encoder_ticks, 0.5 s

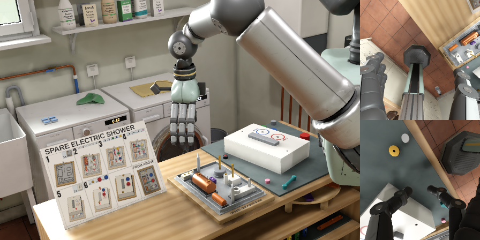R joints 85 134 -114 107 -63 -1 -43, 61 -625 110, 2 7 -100, -24 97 6, 28, tips 0 -24 145, 23 102 129, 0 22 147, -23 101 131. L joints 138 3 -117 94 -63 46 -89, 484 -28 438, 0 0 -100, 0 -100 0, 126, tips 0 76 145, 23 -74 147, 0 -74 147, -23 -74 147. Torso joints 910. Base. Camera 232 1002 903, 24 -89 -38, -97 -23 -6
3012,3578,753,3268,1327,2042,1560,28,0,-24,145,23,102,129,0,22,147,-23,101,131,3615,2083,718,3118,1336,2571,1033,126,0,76,145,23,-74,147,0,-74,147,-23,-74,147,910,0,0,2048

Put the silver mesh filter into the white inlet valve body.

3017,3608,677,3127,1388,2077,1464,28,0,-24,145,23,103,130,0,22,147,-23,104,128,3617,2082,716,3113,1334,2575,1029,126,0,76,145,23,-74,147,0,-74,147,-23,-74,147,907,0,0,2048
